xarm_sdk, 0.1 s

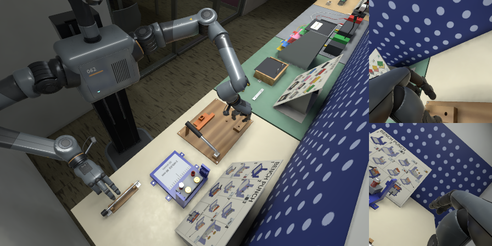R 479 -244 140, 49 8 -87, 86 13 50, 96, tips 17 -13 122, 29 106 123, 6 107 125, -13 40 67. L 571 431 131, -8 11 -99, -69 -72 -3, 17, tips 17 -23 123, 26 -70 125, 6 -44 75, -13 -40 66. Base. Camera 821 -183 874, -44 40 -80, 64 77 4
right.set_servo_cartesian([479.3, -244.5, 139.5, 150.3, -0.2, 98.5])
right.set_gripper_position(850)
right.move_thumb(16.8, -13.0, 121.8)
right.move_index(29.1, 106.0, 123.5)
right.move_middle(5.6, 107.0, 124.6)
right.move_ring(-13.1, 40.0, 66.9)
left.set_servo_cartesian([571.4, 430.6, 131.5, -178.2, 7.7, -43.7])
left.set_gripper_position(147)
left.move_thumb(17.0, -23.4, 123.1)
left.move_index(25.6, -69.6, 124.7)
left.move_middle(5.6, -43.6, 74.7)
left.move_ring(-13.1, -40.4, 66.4)
base.move(0.0, 0.0, 0.0)

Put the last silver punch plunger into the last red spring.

right.set_servo_cartesian([479.4, -244.4, 139.5, 150.3, -0.2, 98.5])
right.move_thumb(16.8, -12.7, 121.9)
right.move_index(29.1, 105.9, 123.5)
right.move_ring(-13.0, 40.1, 67.2)
left.set_servo_cartesian([564.2, 482.7, 124.1, -177.9, 8.5, -45.4])
left.set_gripper_position(145)
left.move_thumb(17.0, -24.1, 123.1)
left.move_index(25.5, -69.6, 124.7)
left.move_middle(5.6, -43.9, 74.6)
left.move_ring(-13.2, -40.5, 66.6)
